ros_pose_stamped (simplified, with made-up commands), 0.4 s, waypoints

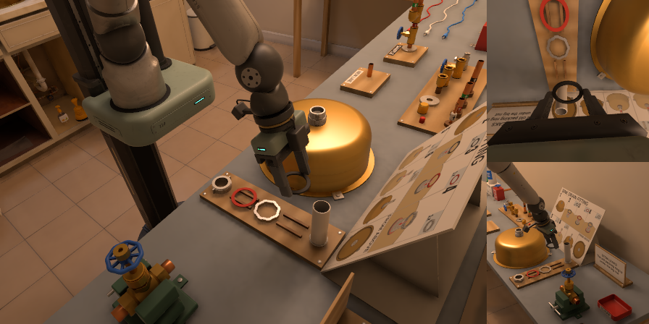R 551 -24 134, 30 1 -95, -4 100 0, 59. Camera 790 -402 584, -52 53 -67, 77 63 -10
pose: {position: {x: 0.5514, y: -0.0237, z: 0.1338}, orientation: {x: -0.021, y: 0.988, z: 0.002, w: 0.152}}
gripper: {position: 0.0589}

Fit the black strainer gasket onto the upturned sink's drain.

pose: {position: {x: 0.5258, y: 0.0493, z: 0.1792}, orientation: {x: -0.096, y: 0.984, z: 0.016, w: 0.151}}
gripper: {position: 0.0540}
